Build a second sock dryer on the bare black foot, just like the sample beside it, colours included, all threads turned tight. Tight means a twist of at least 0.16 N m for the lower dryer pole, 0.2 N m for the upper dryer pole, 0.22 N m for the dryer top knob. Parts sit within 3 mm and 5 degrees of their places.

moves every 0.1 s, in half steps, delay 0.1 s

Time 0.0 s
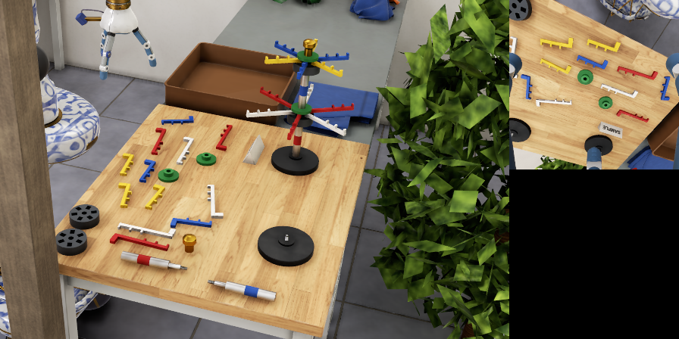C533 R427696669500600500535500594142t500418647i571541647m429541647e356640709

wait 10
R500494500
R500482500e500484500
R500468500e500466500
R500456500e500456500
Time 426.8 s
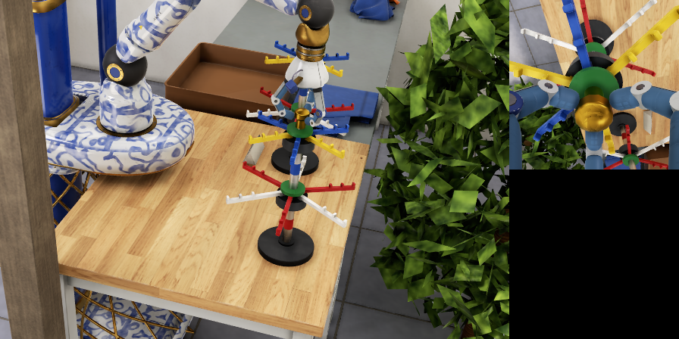C533 R538689596499600499444500583031t500476633i521512633m480512633e477633650

R498500500500562500500t500500499i498500499m501499499e511504513
R500502500498592500500t500504498i496499497m504497497
R500502498498608500500t500506497i494497496m506495495
R499502498498612500500t500506497i494497496m507494495
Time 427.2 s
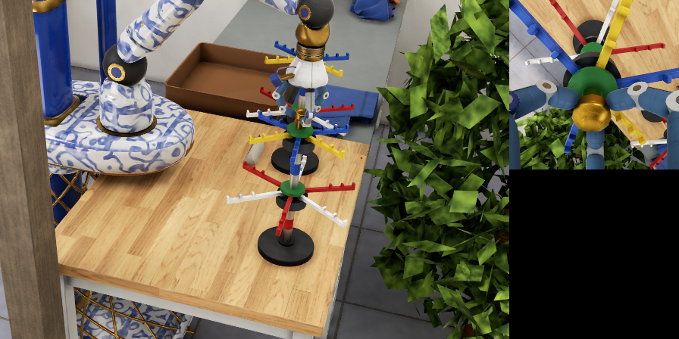C533 R538689597499600499494501600030t500475633i519511632m481512633e478633652

R499500498498610500500
R499500498499610498500
R499500498499612498500e516508512
R499500498500612500500t500504498m506494496
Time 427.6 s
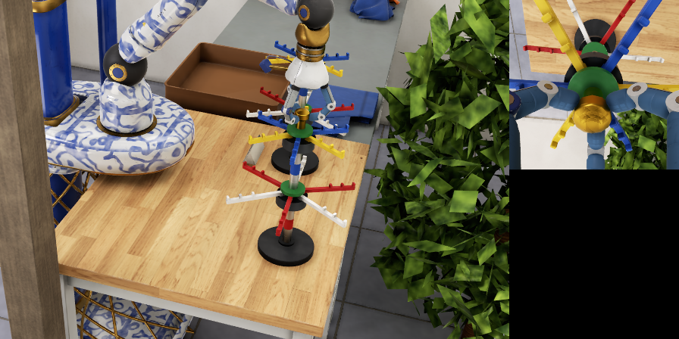C533 R538689597500600499570501571028t500476632i518510631m482513632e480634654

R499500498500610500500
R497498497499610498500
R497498497499612498500e515510514
R497500497500612500500
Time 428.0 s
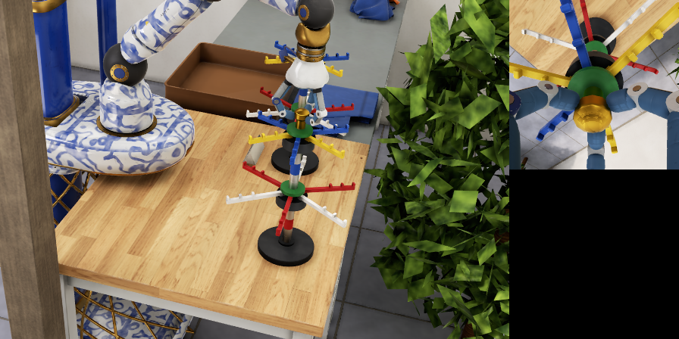C533 R538689597500600499600500496028t500476632i518511631m482513632e483636657

R496498499500610500500
R496498499499610498500
R496498499499612498500e517512514
R496498499500610500500
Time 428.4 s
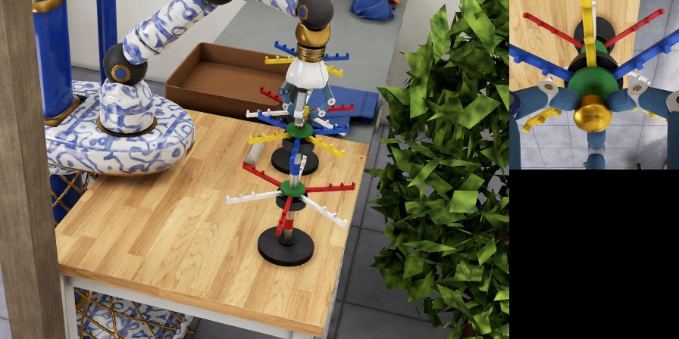C533 R539689597500600499563499423029t500476632i519511631m482513632e487639659

R496498499500610500500
R496498499499610498500
R496498499499610498500
R498498500498612500500e518518510
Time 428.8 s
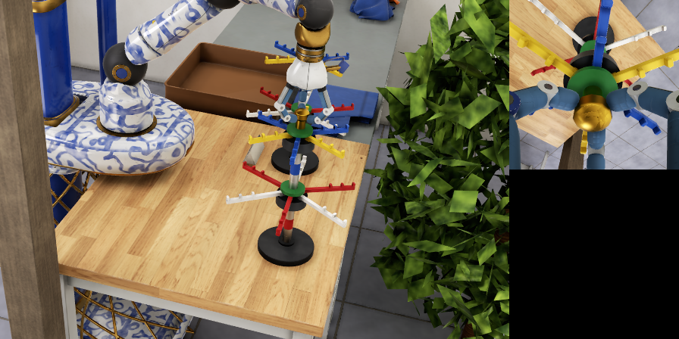C533 R538689596500600499486499401028t500476632i519510631m482513632e490642661

R498498500498612500500
R498498501499610498500
R498498501500610498500e515518506
R500496500500610498500i494499498m505494496
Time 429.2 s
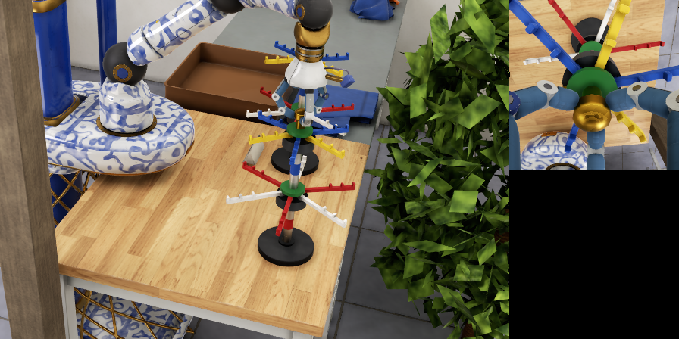C533 R538689597500600499417499445028t500476632i519510632m482512632e493645663

R500496500498610500500
R498496500498610500500e516520504
R500498500500610498500
R500498498500608498500
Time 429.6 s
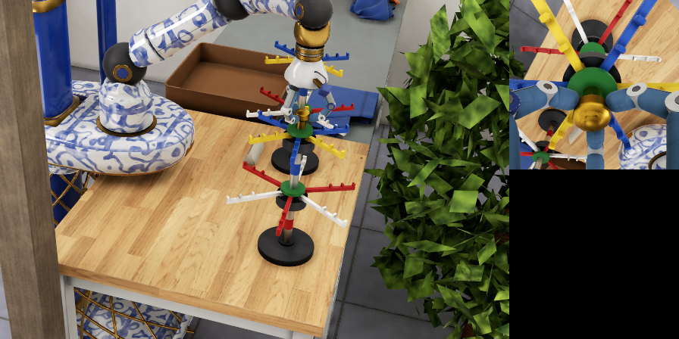C533 R538689597499600499403499525029t500476632i518511632m481512633e497649664

R499496498500594500500
R500498498500574500500e509514498
R500498498500542500500i495497497m507494495
R500498498500514500500
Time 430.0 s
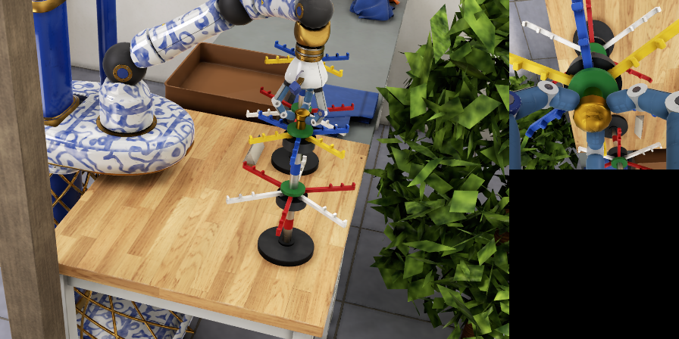C533 R538690597499600499437500577029t500476632i518511632m481513633e499652664

hold
hold
R499496498500496500500t500502499i498498499m504497498
R499496498500490500500t500501500i499500500m501500500
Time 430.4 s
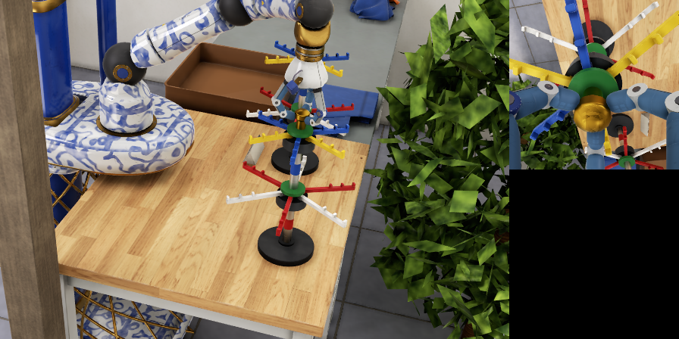C533 R538690597499600499439500579028t500477632i518511632m481513633e500653664

R500496498500478500500t500499500i501501500m499500500
R500496498500462500500t500498500i502501500m499501500
R498498500500430500500t500497499i502501499m499501499
R498500500501400502500t500497500i503501500m498501499e490488498
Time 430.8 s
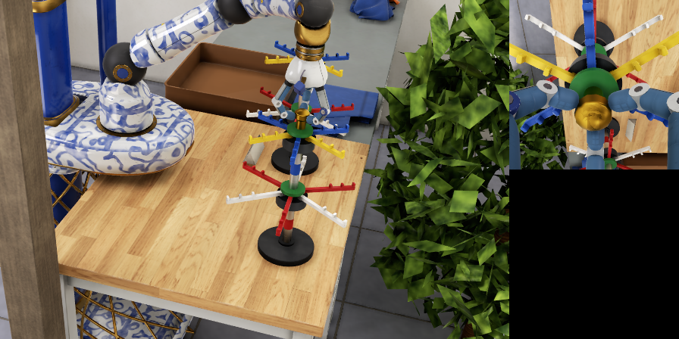C533 R538689596499600499422500563032t500475632i519512633m479514634e499652664

R500500500501386502500t500496500i506502500m495502499
R500502500501384502500m496501500
R500500500500384500500e488484499
R500500500500384500500
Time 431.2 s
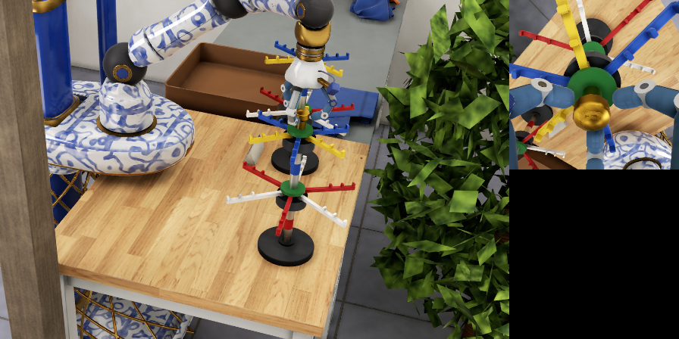C533 R538689596499600499401499483041t500471632i524514632m475515633e496648663

R500500502501382502500
R498500500501382502500
R500500500502384500500e485484494
R500500500500384500500
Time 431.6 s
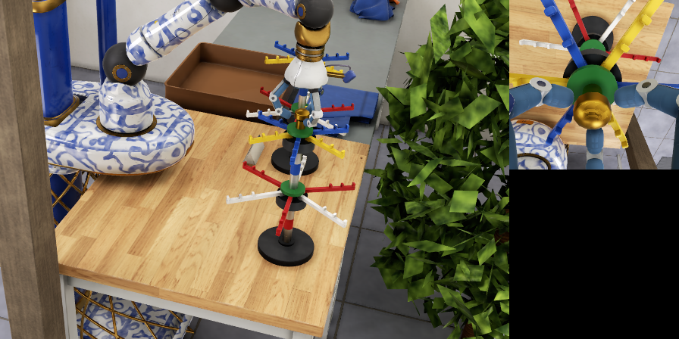C533 R538689596499600499451499413042t500471632i525514632m475515633e493644662

R500500500500384500500
R500498500502384500500e486488491
R500500500501384502500
R502500500501384502500
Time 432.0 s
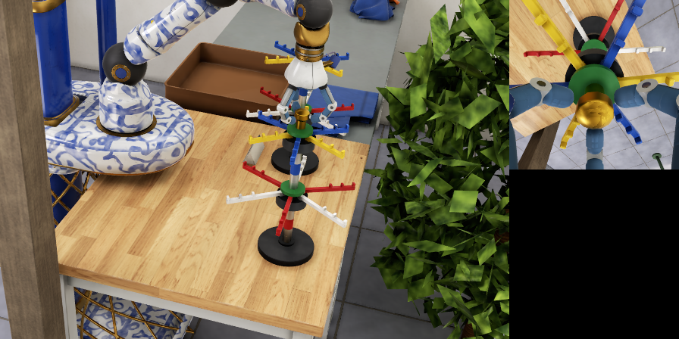C533 R538689596499600499536499407042t500471632i525514632m475515633e489641660

R500500502502384500500
R500500502502384500500e485488492
R500500500500384500500
R500500500500384502500
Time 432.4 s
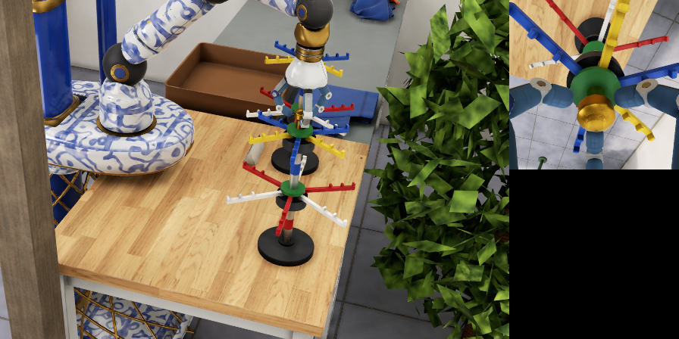C533 R538689597499600499595500468042t500471632i525514632m475515633e486638658

R498500500501384502500
R500498500502382500500e488494489
R500500500502384500500
R500500502500384502500
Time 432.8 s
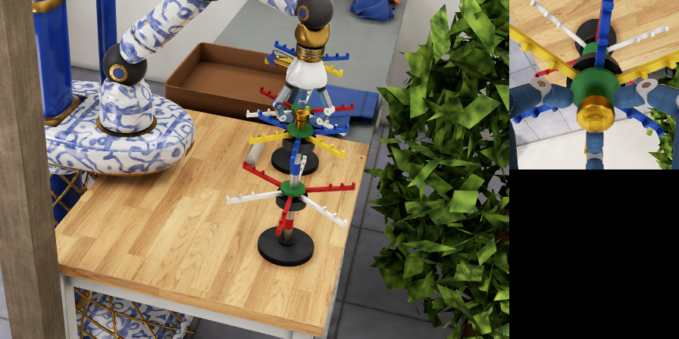C533 R538689596499600499584501554042t500471632i525514632m475515633e482635655

R500498500500384500500
R500500500502384500500
R500500500502384500500e492496490
R500500500501388502500
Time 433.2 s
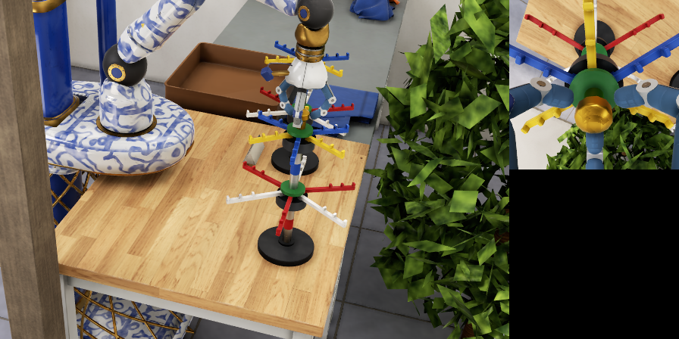C533 R538689596499600499512501599042t500471632i525514632m475515633e479634652

R500500502500400502500
R500500500500420500500
R500498500500456500500
R500498500500486500500
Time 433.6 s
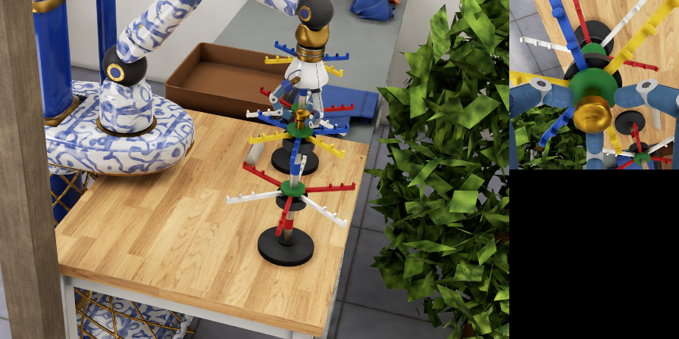C533 R538689596499600499448501585042t500471632i525514632m475515633e477633651

R500500500
hold
Ri498499500m502498499
R500500500500502500500t500502500i496498500m504497499
R500500500500504500500t500503500m504497500
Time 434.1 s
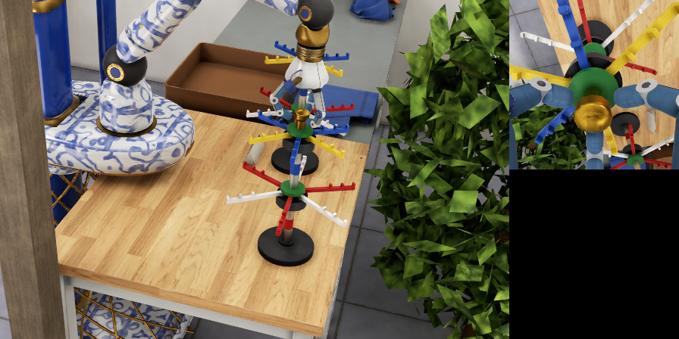C533 R538689596499600499446501584041t500471632i525514632m476515633e477633650

R500500500500506500500t500506500i496498500m504497500
R500498500500510500500i496498500m504498500
R500498500500518500500i496497500m504497500
R500500500500530500500t500498500i496497500m500499500
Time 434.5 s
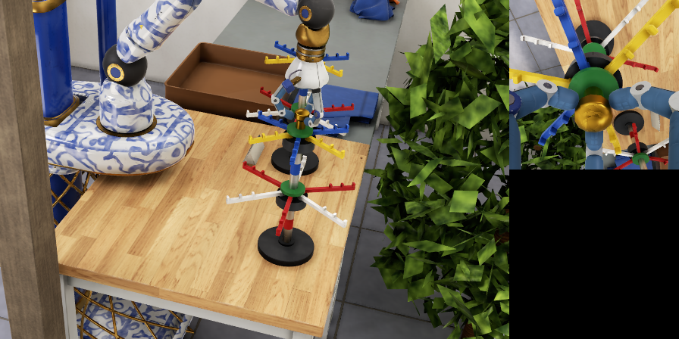C533 R538689596499600499451501587031t500476632i520512633m480512633e477633650

R500500500500562498500t500500499i498499499m502498499
R500502500499592498500t500502498i496499497m504497497
R500502500498606500500t500505498i493497495m508495495e515506516
R500502498500608500500
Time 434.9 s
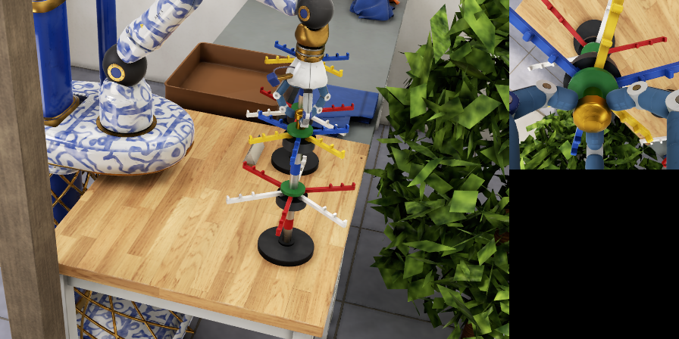C533 R538689597500600499502501600030t500475632i519510632m481512633e478633652

R499500498500610500500i494497497
R499500498498610500500
R499500498498610500500
R499500498499608498500e515508514
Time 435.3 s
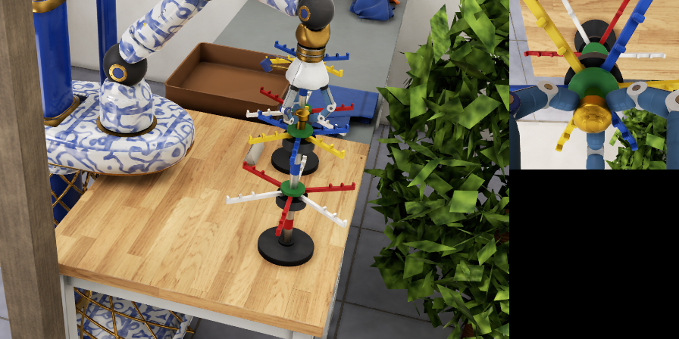C533 R538689597499600499575502566029t500476632i519510632m481513632e481635654

R499500498500608498500m506494496
R496500499500610500500
R497500497498610500500
R497498497498608500500e515512514
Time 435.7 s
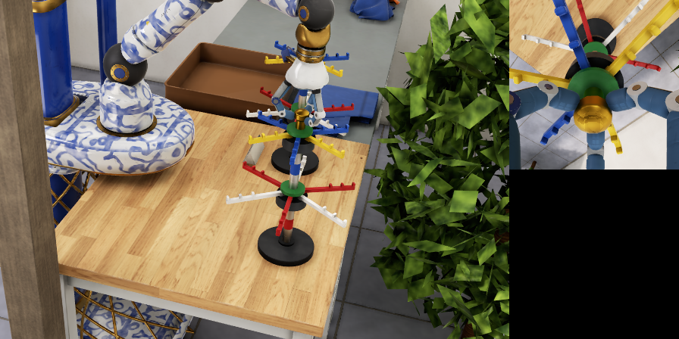C533 R538689597499600499599501490029t500477631i519510632m481513632e484637657

R496498499499610498500
R496500499500610498500
R496500499500608498500
R497498497498608500500e518516512
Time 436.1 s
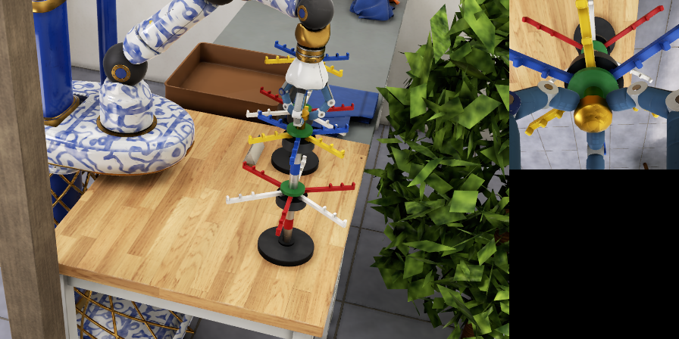C533 R538690597499600499560500420029t500477632i519510632m482513632e487639659

R496498499498610500500
R496500499499610498500
R496498499499610498500
R498498500500610500500t500504498i493499497e517520508
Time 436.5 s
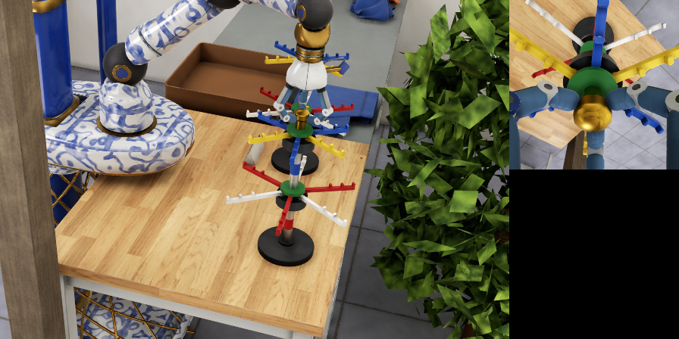C533 R538690596500600499482499402029t500476632i519509632m482512632e491642661

R498498500500608500500
R498498500499608498500
R498498500499608498500e515518508
R500498500500610500500
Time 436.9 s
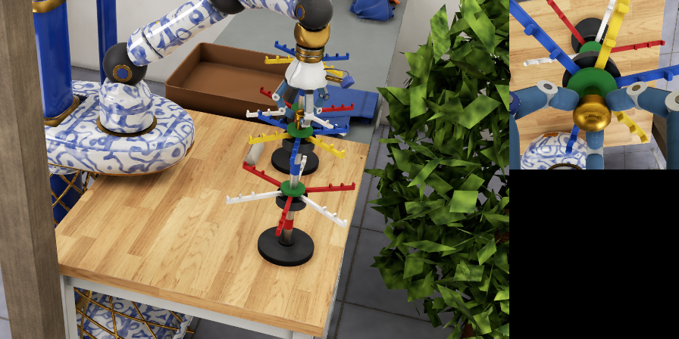C533 R538690596500600499416499446028t500476632i519510632m481512632e494645663

R500498500500610500500
R498498500499610498500
R498498500499608498500e516518504
R500498500500606500500
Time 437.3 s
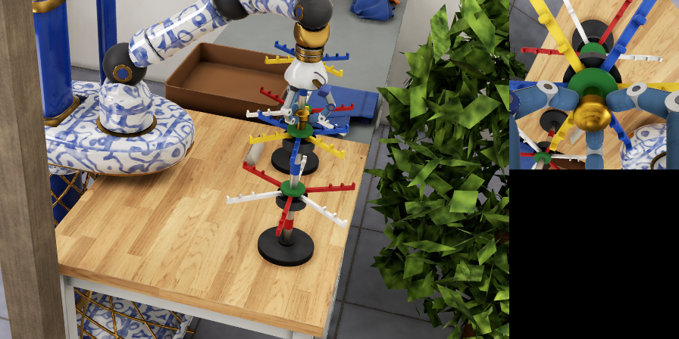C533 R538690597500600499403500526029t500476632i518510632m481512632e497649664

R500498498500592500500
R499498498500574498500
R500498498500542498500i495497497
R500498498500514500500
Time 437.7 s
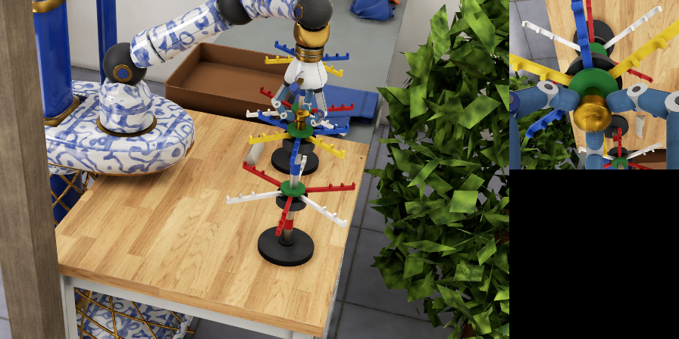C533 R538690597500600499437500578029t500476632i518511632m481512632e499652664

Ri495496497
hold
Rt500503498i496497498m505496497
R499496498500496500500t500501499i499499499m502499499
R499496498500490500500t500499500i500501500m499500500
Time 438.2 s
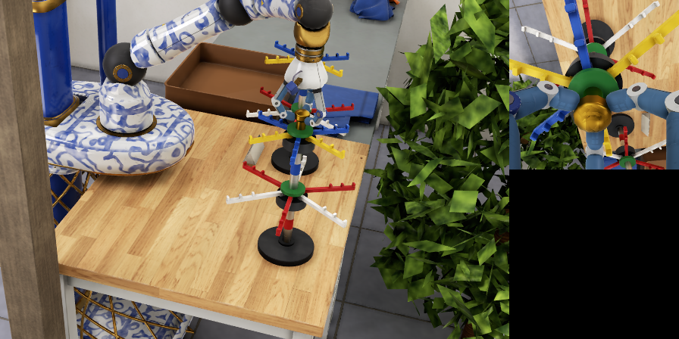C533 R538690597499600499439500579029t500476632i518511632m481512632e499653664

R500496498500478500500i501501500m499500500
R500498498500462500500t500498500i502501500m499501500e500498498
R498500500500432502500t500497500i503501499m499501499
R500500500500404502500t500495500i506503499m496503499
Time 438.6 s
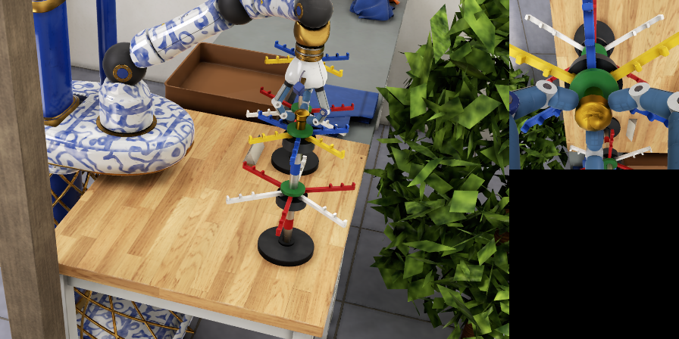C533 R538689596499600499422500563033t500475632i519512632m478513633e499652664

R500500500501392502500i505503500m496502499e487484495
R500500500501390502500t500498501i504502501
R500500500502390500500t500499501e486484497
R498500501500390500500
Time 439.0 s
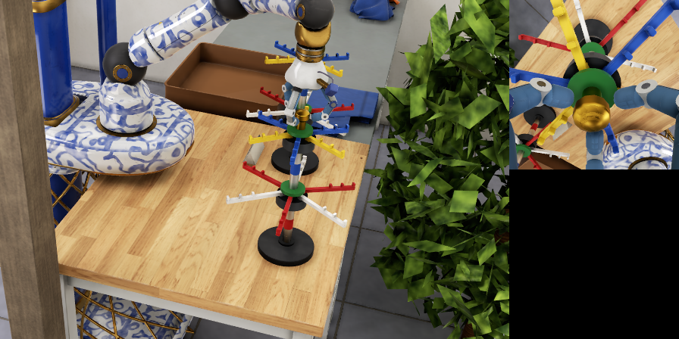C533 R538689596499600499401499488042t500471632i525515632m475515632e496649663

R498500501500390500500m500499500
R500500500501390502500e487486495
R500500498501390502500
R502500500500390500500
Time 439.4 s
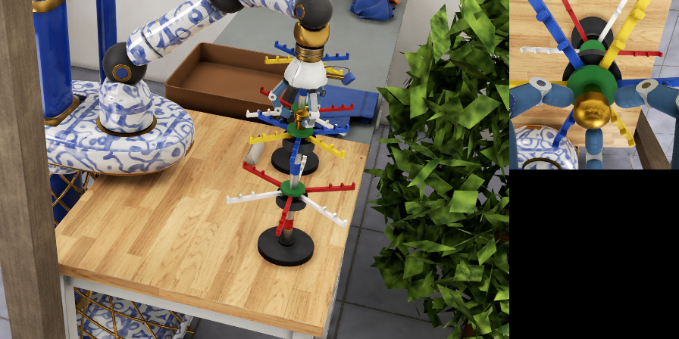C533 R538690596499600499443499418043t500470633i525515633m474515632e493645662

R500498502500390500500e485486494
R498500500501390502500
R500500500501390502500
R500500500502390500500
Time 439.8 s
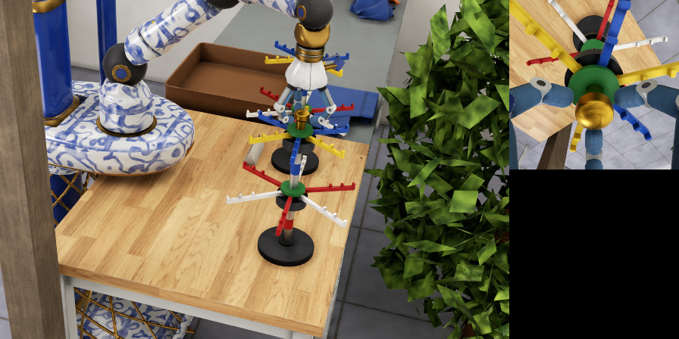C533 R538690596499600499522499402043t500470633i525515633m474515632e490642661

R500498502502390500500e487486493
R500500500502390500500
R502502500500390500500
R500500500500392500500
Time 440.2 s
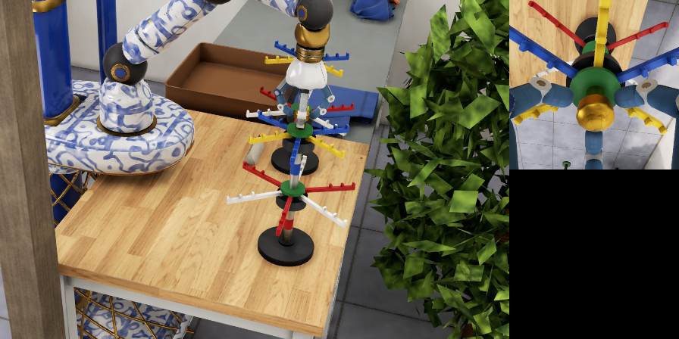C533 R538690596499600499587500451043t500470633i525515633m474515632e487638659

R500498502501390502500e490494491
R500500500501390502500
R500500500500390500500
R500498500500390500500
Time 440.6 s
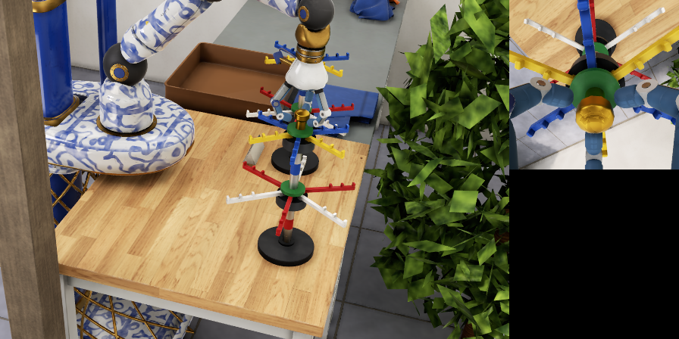C533 R538690597499600499595501531043t500470633i525515633m474515632e484636656

R500498502501390502500
R502500500501390502500e492498490
R500502500502392500500
R500500500502392500500
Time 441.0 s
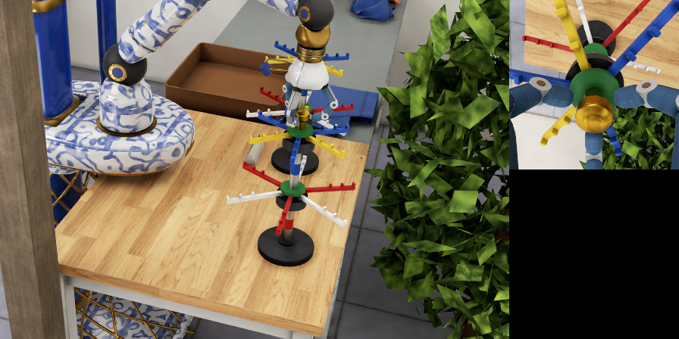C533 R538689596499600499541501591043t500470633i525515633m474515632e481634654

R498498500500390500500
R500500500500392500500
R500500502502406500500e494498492
R500498500502426500500
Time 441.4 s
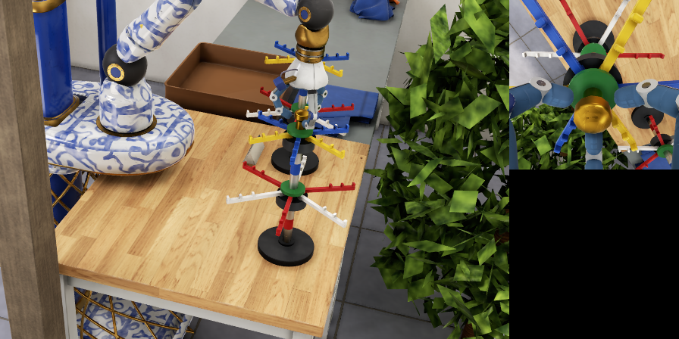C533 R538689596499600499462501592043t500470633i525515633m474515632e478633651

R500500500500458500500
R500500500500486500500
hold
R500500500
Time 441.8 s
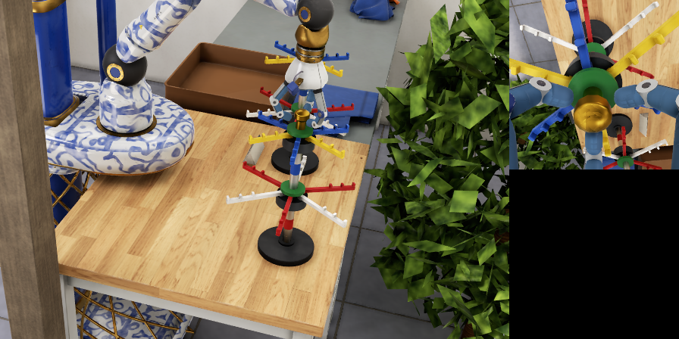C533 R538689596499600499439500579043t500470633i525515633m474515632e477633650

Rt500504500i498498500m502499501
R500498500500502500500t500506500i496497500m504498501
R502500500500504500500i496497500m504498500
R500500500500506500500t500504500i496498500m505498500
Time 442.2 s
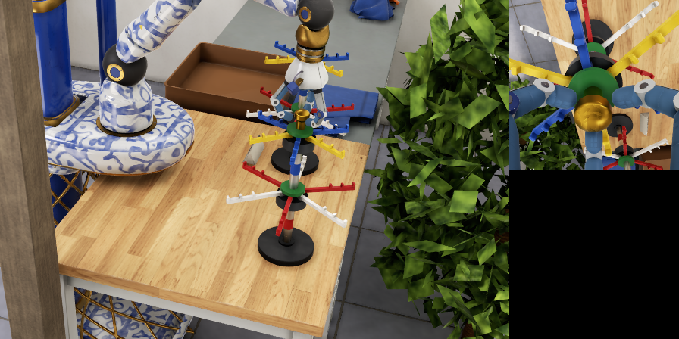C533 R538689596499600499440500580036t500475633i523513633m476513633e477633650

R500500500500510500500t500503500i495498500m505497500
R500500500500518500500t500498500i495498500
R500500500500530500500t500499500i499500500m500499500
R500500500498562500500t500501499i497498498m503498498
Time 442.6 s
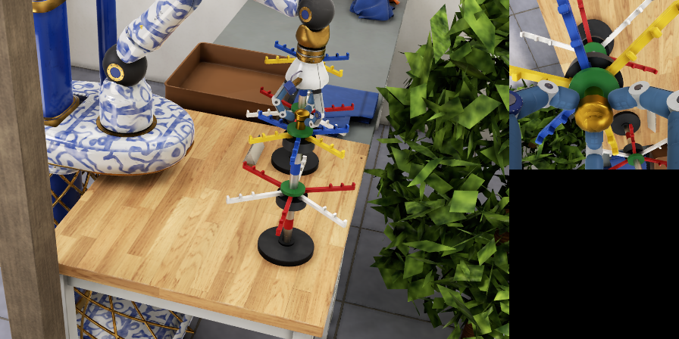C533 R538689596499600499449500586031t500475633i520511633m480512633e477633650

R500502500498592500500t500504498i494497496m506497496
R500502500498606500500t500506497i492496495m508495495
R499500498498610500500m507495496e515506516
R500500500500612498500t500504498m506495496
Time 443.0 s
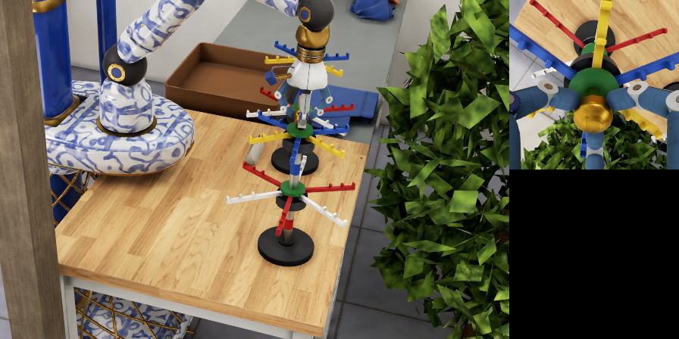C533 R538690597499600499515501599029t500476632i519510632m481512632e479633652

R500500500500612498500
R499500498498610500500
R500500498498610500500e517510514
R498500500498610500500
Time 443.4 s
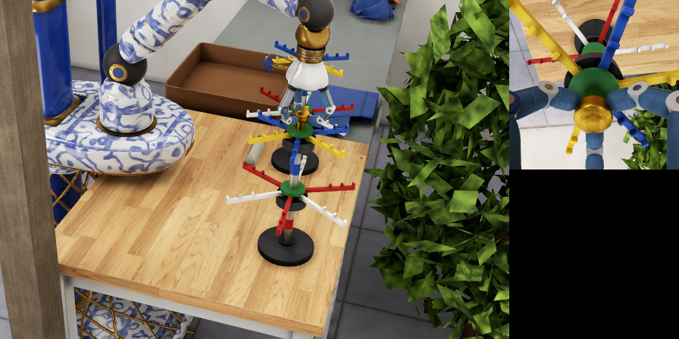C533 R538690597499600499584501555029t500477632i519510632m481512632e481635655

R498500500500610500500
R499500498500612498500
R499498498499610498500e515512514
R498498500498610500500
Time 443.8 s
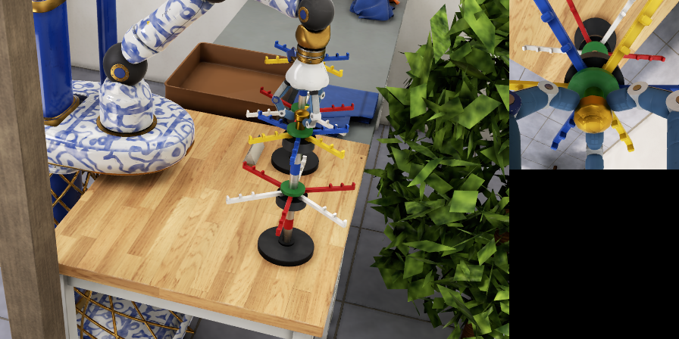C533 R539690596499600499597500475029t500477632i519510632m481512632e485637657

R498498500498612500500
R498498500499612498500
R498498500499610498500e516514510
R498498500500610498500
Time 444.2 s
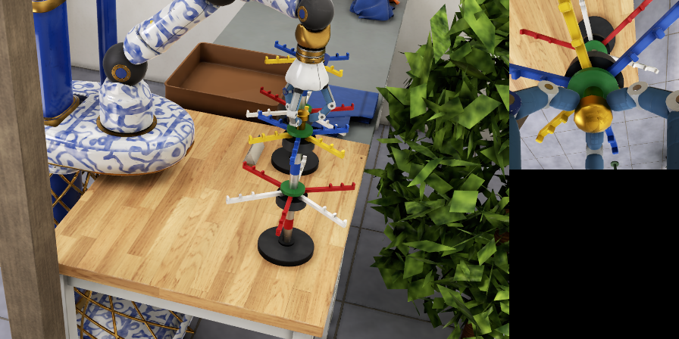C533 R538690597499600499546499411029t500477632i519510632m481512632e488639660

R498498500500610500500
R498498500498610500500
R498498500498610500500e518518512
R498498500499610498500i493498497
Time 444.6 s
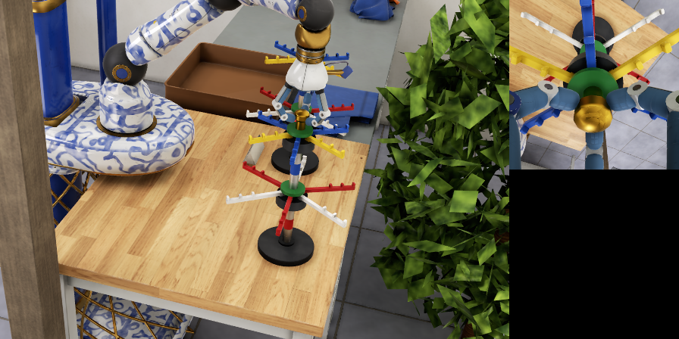C533 R538690597499600499465499406029t500476632i519510632m481511632e491643661

R500498500499610498500
R498498500498610500500
R500498500498612500500e518522504
R500498500500612498500
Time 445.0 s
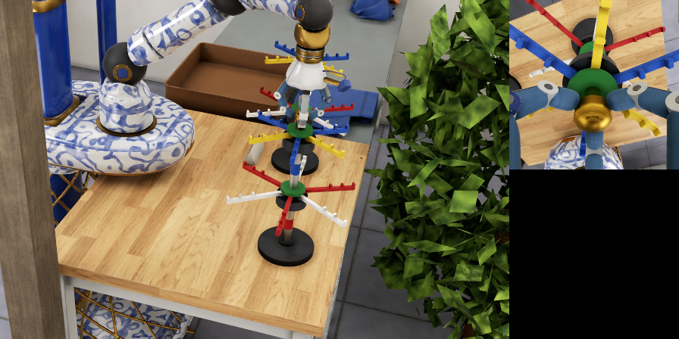C533 R538690597499600499407499463029t500476632i519511632m481511632e495646663

R500496500500610498500
R499496498499610498500e514518501
R500498498498608500500
R500498500500594500500
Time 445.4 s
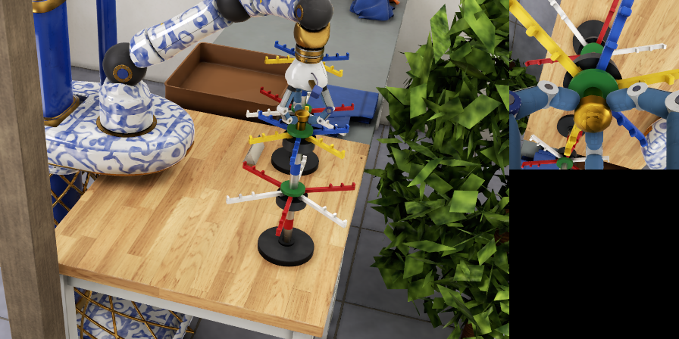C533 R538690597500600499410500544029t500477632i518511632m480512633e498651664

R499498498500574500500
R500498498500542500500
R500498498500514500500
hold
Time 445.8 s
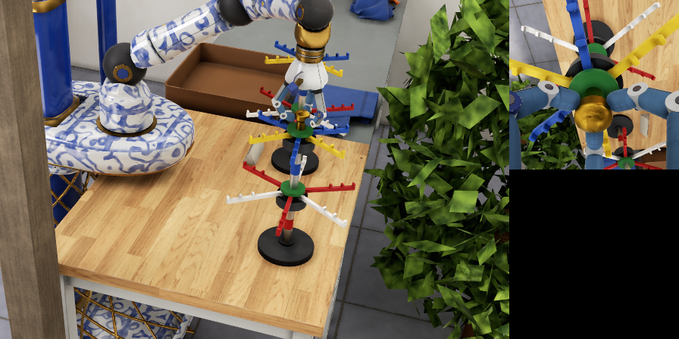C533 R538690597499600499439500579029t500477632i518511633m480512633e499653664

hold
R499496498500496500500t500502499i497498498m504497498
R499496498500490500500t500501500i499500500m501500500
R500496498500478500500t500499500i501500500m499500500
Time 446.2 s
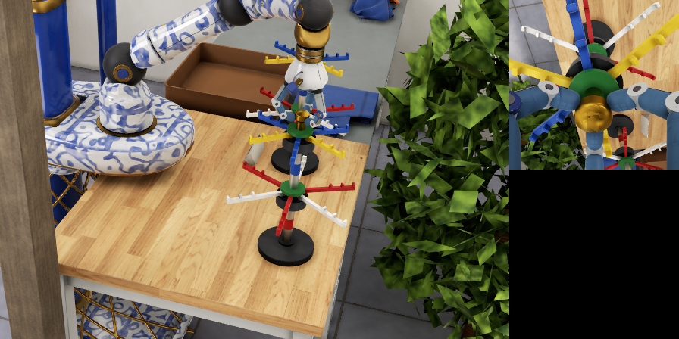C533 R538690597499600499438500578029t500477632i519511633m480512633e499653664

R500496500500462500500t500498500i502501500m499501500e500498498
R498498500502430500500t500497499m499501499
R500500500501400502500t500496500i503501499m498501499
R500500500500388502500t500496500i505503500m495503499
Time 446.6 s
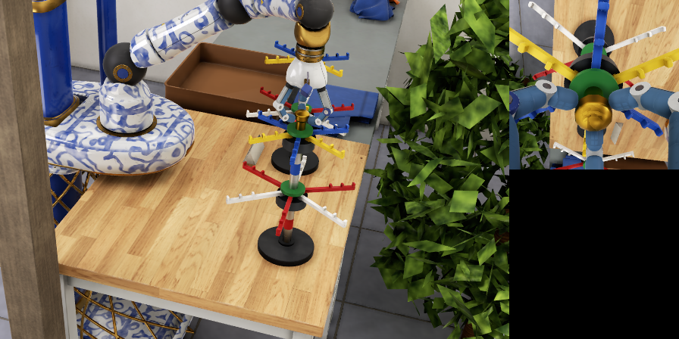C533 R538690597499600499412500547034t500474632i520513633m478513633e499652664

R500500500500388500500i505502500m496502500e490484500
R500502500502386500500
R500502500501384502500
R498500500500386502500
